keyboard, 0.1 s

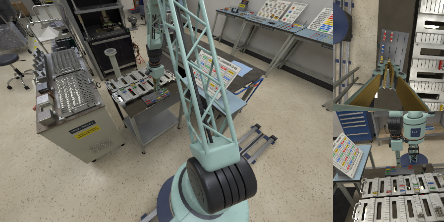R -81 710 815, 0 100 1, -57 -1 82, 6. Camera 795, 0 77 64, 100 0 0

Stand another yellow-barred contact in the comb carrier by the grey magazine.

> a4 r8 w16 x6
